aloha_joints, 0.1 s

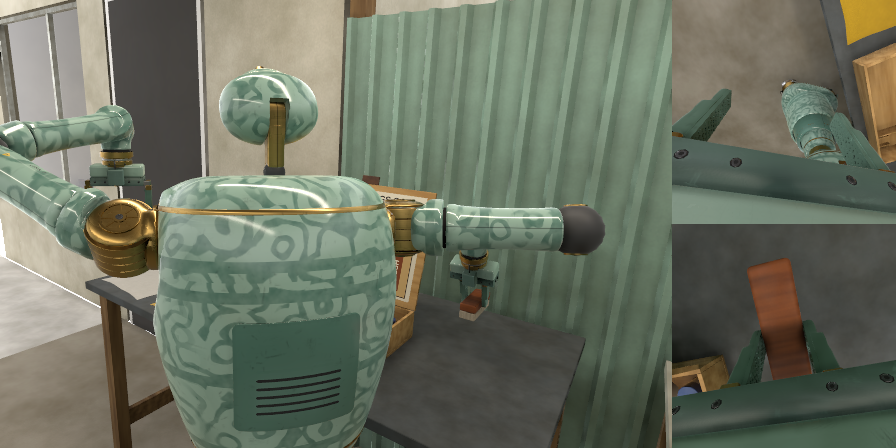R joints 88 123 -98 132 86 -78 89, 249 -561 145, 21 -28 -94, -78 -63 1, 41. L joints 136 57 -109 103 154 -122 87, 449 307 354, 0 0 -100, 0 -100 0, 110. Torso joints 319. Base. Camera -683 120 599, 93 -29 -23, -29 -96 4
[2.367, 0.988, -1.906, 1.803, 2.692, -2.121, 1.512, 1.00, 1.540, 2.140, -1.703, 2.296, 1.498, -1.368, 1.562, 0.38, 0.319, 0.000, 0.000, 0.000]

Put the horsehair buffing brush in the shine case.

[2.363, 0.989, -1.905, 1.803, 2.688, -2.119, 1.509, 1.00, 1.559, 2.105, -1.712, 2.275, 1.503, -1.378, 1.549, 0.31, 0.320, 0.001, 0.004, -0.018]
